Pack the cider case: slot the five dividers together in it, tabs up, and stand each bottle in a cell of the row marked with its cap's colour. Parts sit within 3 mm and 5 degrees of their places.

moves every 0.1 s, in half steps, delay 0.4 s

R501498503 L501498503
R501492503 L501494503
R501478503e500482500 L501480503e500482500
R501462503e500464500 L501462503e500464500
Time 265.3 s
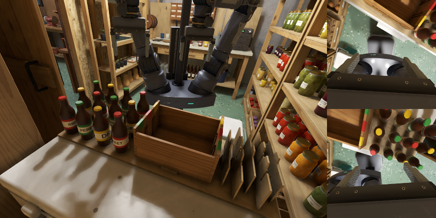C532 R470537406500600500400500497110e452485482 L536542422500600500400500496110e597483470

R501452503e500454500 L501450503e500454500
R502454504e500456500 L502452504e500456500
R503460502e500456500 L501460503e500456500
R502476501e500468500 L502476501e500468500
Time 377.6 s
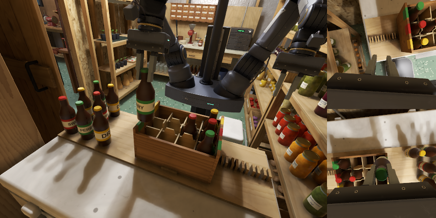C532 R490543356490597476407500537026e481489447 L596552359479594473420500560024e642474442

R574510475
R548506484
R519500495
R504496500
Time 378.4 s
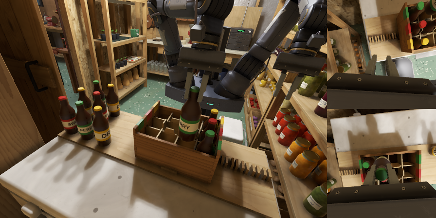C532 R522550343490597476407500537026e497494430 L597552359479594473420500560024e642474442

hold
R497496505
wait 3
R501506503e493508496
R500520504
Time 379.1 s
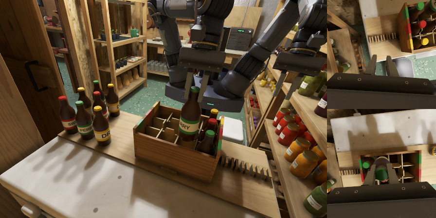C532 R522550343490597476407500537026e497494430 L597552359479594473420500560024e642474442

R498534503
R498542503
R500548504
R500556504
R500570504
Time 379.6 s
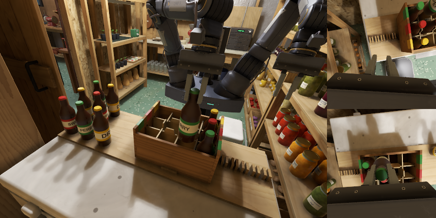C532 R522552344490597476407500537026e496495430 L597552359479594473420500560024e642474442

R500584504
R500582504
R499564502e492526482
R501540503
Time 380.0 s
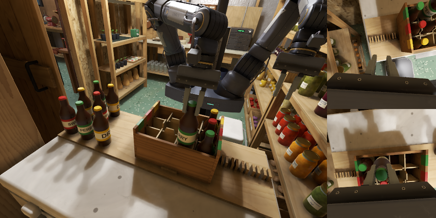C532 R522563343490597476407500537026e495497428 L597552359479594473420500560024e642474442

R500528504500500500523
hold
hold
hold
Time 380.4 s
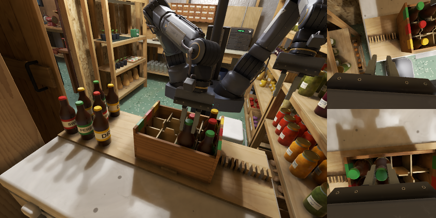C532 R522579343490597476407500537026e493501425 L597552359479594473420500560024e642474442

hold
R499500502
hold
hold
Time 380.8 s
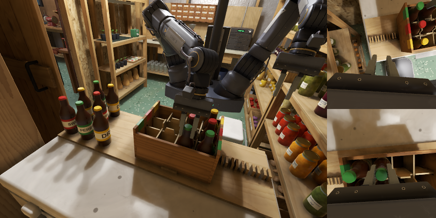C532 R522583343490596476407500537031e493503424 L597552359479594473420500560024e642474442

hold
R500484504
R498466503
R493442505
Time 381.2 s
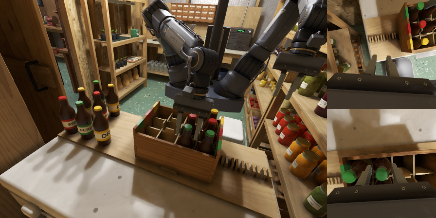C532 R522583343490597476407500537049e493503424 L597552359479594473420500560024e642474442

R478434511
R450446520
R421474529
R401494536
R393498538e442490550
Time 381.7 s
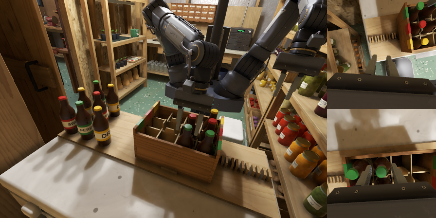C532 R522577344490597476407500537049e493501426 L597552359479594473420500560024e642474442

R391500542e443494553
R392502540e448496551
R395502539
R393502538
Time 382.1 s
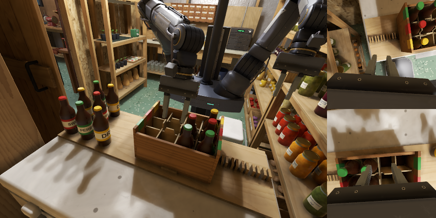C532 R508570348490597476407500537049e486496434 L597552359479594473420499560024e642474442

R395502539
R395502539
R395500539
R396502538e466510536
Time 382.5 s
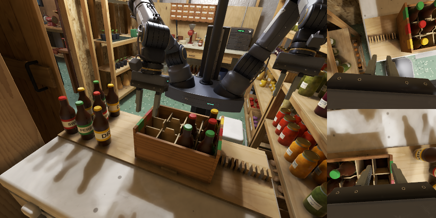C532 R486571356491597476407500537049e475495445 L596552359479594473420500560024e642474442

R399500537e468514532
R401502536e472514530
R427500528e480512519
R452500519
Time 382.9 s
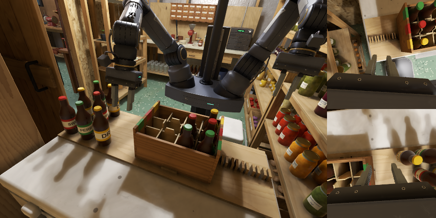C532 R464571363491597476407500537049e468495454 L596552359479594473420500560024e642474442

R479500509
hold
R501498503
hold
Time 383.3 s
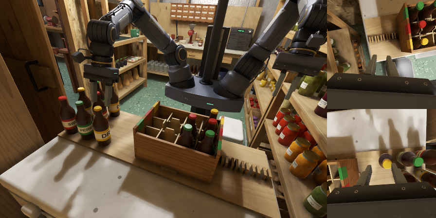C532 R445572370491597476407500537049e463497460 L596552359479594473420500560024e642474442

hold
hold
R502498501
R504498500
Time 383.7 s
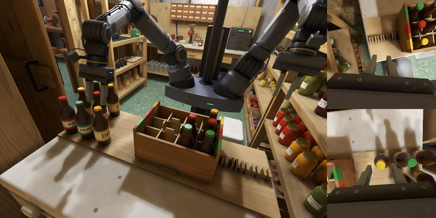C532 R442572371491597476407500537049e462498460 L596552359479594473420500560024e642474442

hold
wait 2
R497510494
R495524488
R495546488
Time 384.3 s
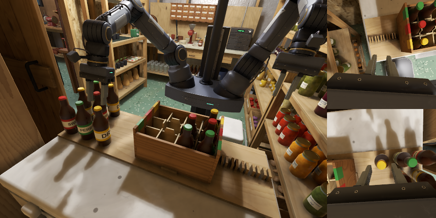C532 R442572371491597476407500537049e462497460 L596552359479594473420500560024e642474442

R498556495
R500550500
R502534501
R502516501
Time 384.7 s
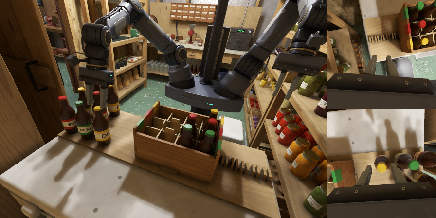C532 R441575369491597476407500537049e461499458 L596552359479594473420500560024e642474442

hold
hold
R501498503500500500460
R501498503500500500460
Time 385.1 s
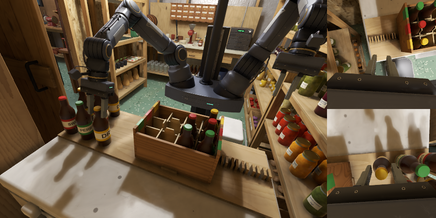C532 R441585368491597476407500537049e460502456 L596552359479594473420500560024e642474442

R501498503500500500460
R502498501500500500461
hold
hold
hold
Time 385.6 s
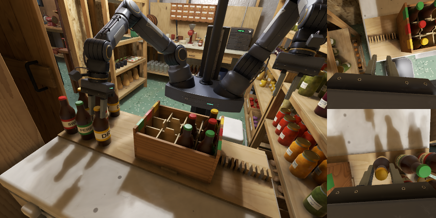C532 R441585368491597476407500537031e460503456 L596552359479594473420500560024e642474442

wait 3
R501482503
R502462504
R510428506
R523402513
R538392522e525456533
R555400529
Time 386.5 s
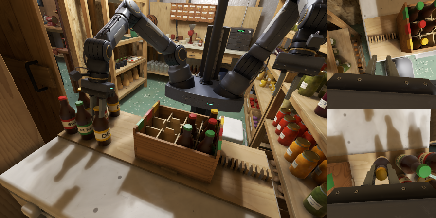C532 R441585369491597477407500537026e460502456 L596552359479594473420500560024e642474442

R571414538
R579428543
R588442548
R595448551
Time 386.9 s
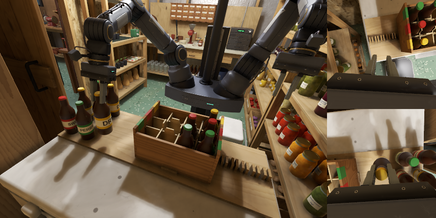C532 R445568371491597476407500537026e464495461 L596552359479594473420500560024e642474442

R595452551
R596452550
R602456544
R604466531
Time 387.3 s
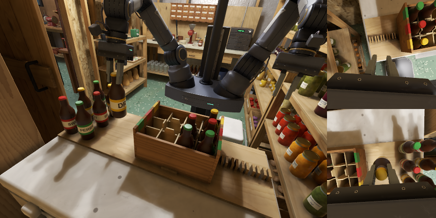C532 R461553379491597476407500537026e472485471 L596552359479594473420500560024e642474442

R609478514
R613492495
R610506477e494510446
R609514465
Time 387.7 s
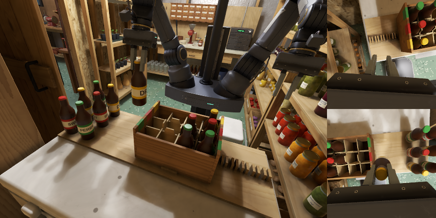C532 R480545389490597476407500537026e481478480 L596552359479594473420500560024e642474442

R607516462499500497500
R604514462
R603516464
R596514465
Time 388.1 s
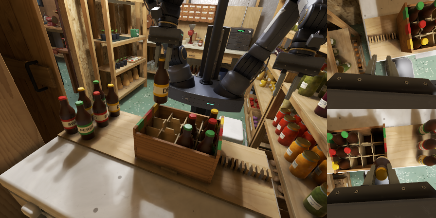C532 R502543388490597476407499537026e483477476 L596552359479594473420500560024e642474442

R576512472
R549506482
R522500494
Re499506490
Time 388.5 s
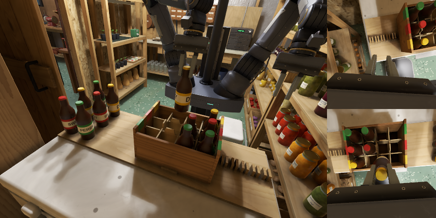C532 R523547380491597476407500537026e486481459 L596552359479594473420500560024e642474442

hold
hold
R498506503499500502500
R498520503
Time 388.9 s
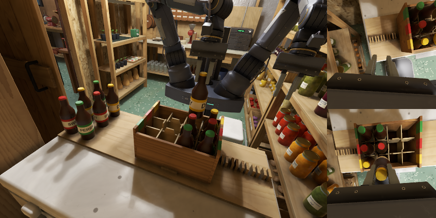C532 R535550376491597476407500537026e491483450 L597552359479594473420500560024e642474442

R498534503
R498542503
R500548504
R500556504
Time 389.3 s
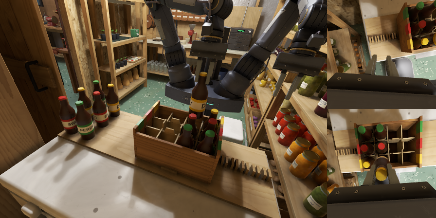C532 R535550376491597476407500537026e490483449 L597552359479594473420500560024e642474442

R500572504
R501584503e497524464
R500580504
R500564504
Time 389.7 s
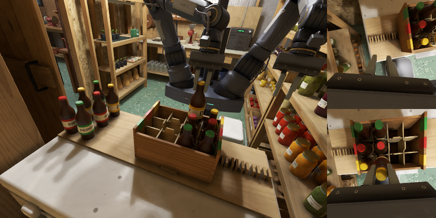C532 R535559376490596476407500537026e490485447 L597552359479594473420500560024e642474442

R500540504
R502528505500500500522
R501512503
hold
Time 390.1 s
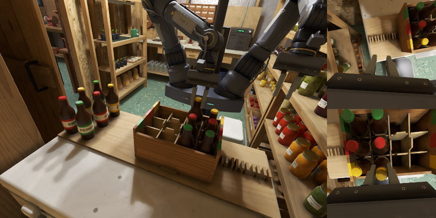C532 R535576376490596476407500537026e490489441 L597552359479594473420500560024e642474442

hold
hold
hold
R499498502
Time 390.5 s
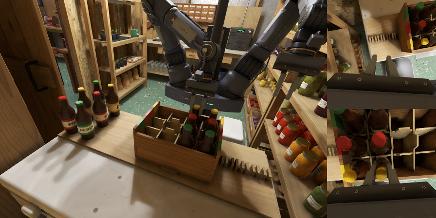C532 R535583376490596475407500537026e490490438 L597552359479594473420500560024e642474442

hold
hold
hold
hold
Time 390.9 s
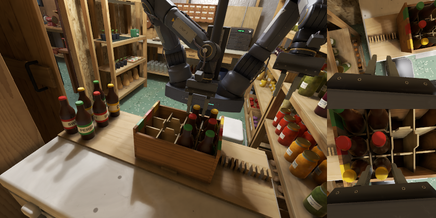C532 R535583376490596476407500537048e490490438 L597552359479594473420500560024e642474442

hold
R496498502
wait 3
R501484503
R498466503
R492444507
R480434511
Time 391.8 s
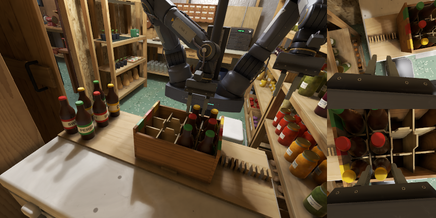C532 R535583376490596476407500537048e490490438 L597552359479594473420500560024e642474442

R454446525
R428472538e462482563
R409492547e458484575
R402500551e464484581
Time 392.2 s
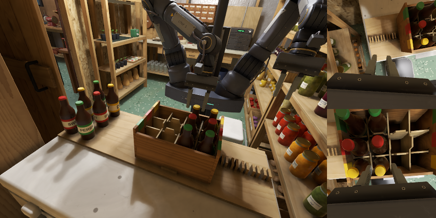C532 R534575376490596475407500537048e490488441 L597552359479594473420500560024e642474442

R399502553
R401500554
R401500552
R401500552
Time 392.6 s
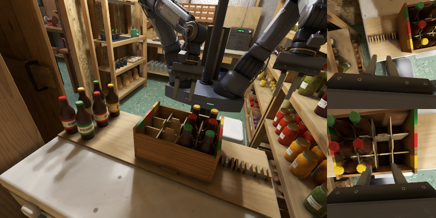C532 R519570383490596475407500537048e483484455 L596552359479594473420499560024e642474442

R402502551
R402502551
R399502553
R399500553
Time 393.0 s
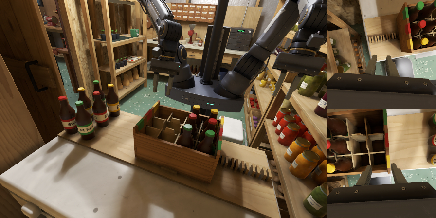C532 R498570394491596475407500537048e479480473 L596552359479594473420499560024e642474442

R399500553
R400502551
R401502552
R401500552
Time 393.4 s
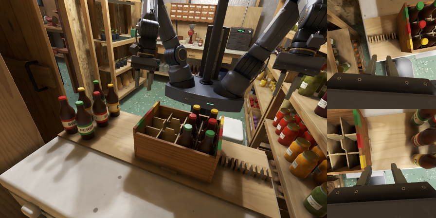C532 R478571404491596475407500537048e482477486 L596552359479594473420500560024e642474442

R404500552
R412502547
R431502537
R453500526
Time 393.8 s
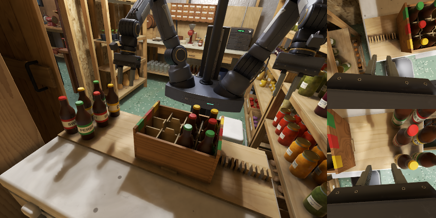C532 R457572414491596475407500537048e485476492 L596552359479594473420500560024e642474442

R479498513
hold
hold
hold
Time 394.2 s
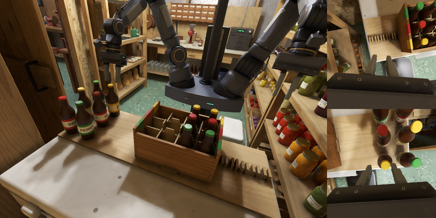C532 R441572422491597476407501537048e484477493 L596552359479594473420500560024e642474442

hold
R503498502
hold
R503498502
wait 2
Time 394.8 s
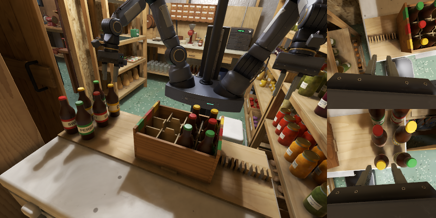C532 R439572423491597476407500537048e483477493 L596552359479594473420500560024e642474442

R499510493
R496524486e470516492
R498544487
R498556495
R503550499
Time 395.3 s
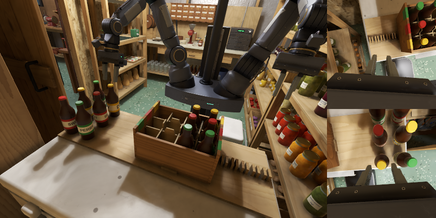C532 R439572423490597476407500537048e484477493 L596552359479594473420500560024e642474442

R502534501
R502516501
hold
hold
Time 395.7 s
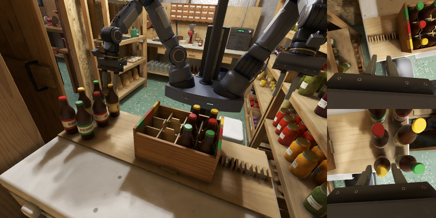C532 R438582420491597476407500537048e477480491 L596552359479594473420500560024e642474442

R501498503500500500460
R501498503500500500460
R501498503500500500460
R502498501500500500460
R502498501500500500472
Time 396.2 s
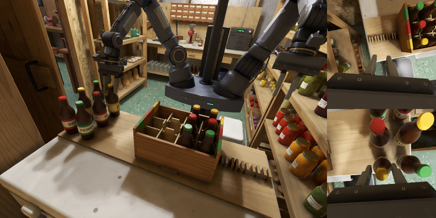C532 R438585420491597476407500537048e475482490 L596552359479594473420500560024e642474442

hold
hold
hold
hold
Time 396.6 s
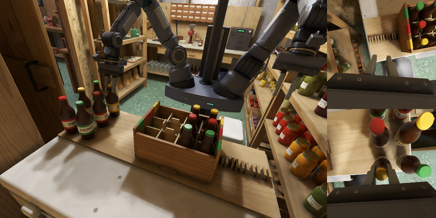C532 R438585420491597476407500537026e475482490 L596552359479594473420500560024e642474442

hold
R502482501
R504462500
R509426496
R519400495
R534388485
R550396477
R566408468
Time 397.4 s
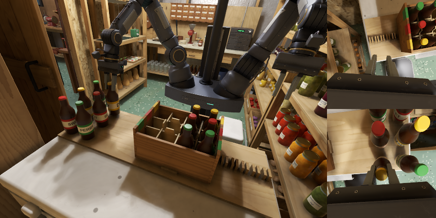C532 R439581420491597476407501537026e476481490 L596552359479594473420500560024e642474442

R578420464
R588438458
R595452455
R600460453
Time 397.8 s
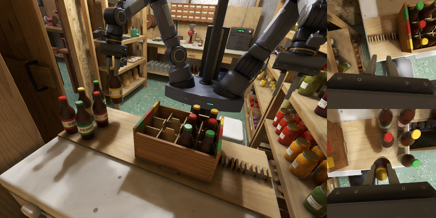C532 R446560417491597476407500537026e486476494 L596552359479594473420500560024e642474442

R603462452
R599466455
R600468453
R604476451
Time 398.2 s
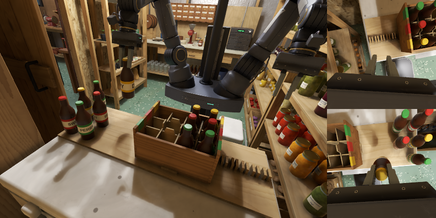C532 R464549408490597476407500537026e491474496 L596552359479594473420500560024e642474442

R603488452e460518436
R605504452
R603518452
R600528453
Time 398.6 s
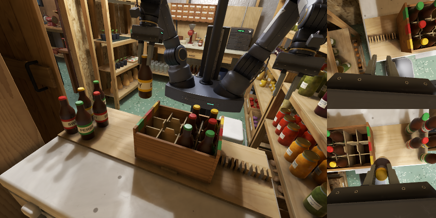C532 R485543398490597476407500537026e487475491 L596552359479594473420500560024e642474442

R593528458
R571520469
R548512481
R520502493
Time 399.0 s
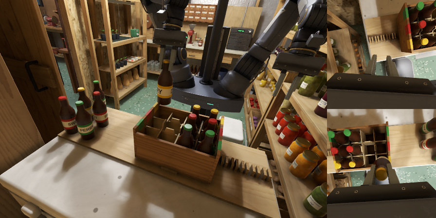C532 R506545388490597476407500537026e480479476 L596552359479594473420500560024e642474442

hold
hold
R500496504
R501498503
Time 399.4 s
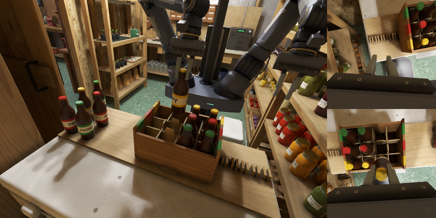C532 R519550382490597476407500537026e481482461 L597552359479594473420500560024e642474442

R500506504
R500518504
R497532505
R500544504
R500550504
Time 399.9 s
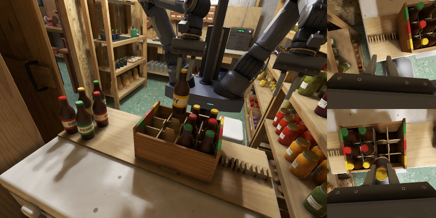C532 R519550382491597476407500537026e482482460 L596552359479594473420500560024e642474442

R501556503e488516477
R501572503
R501584503
R500580504
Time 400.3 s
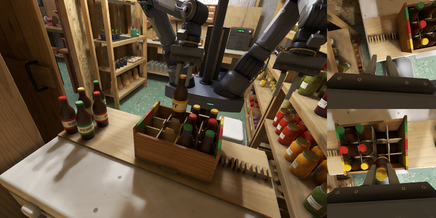C532 R519556382490596475407500537026e481483459 L596552359479594473420500560024e642474442

R500564504
R502542504
R502530504500500500523
R501512503
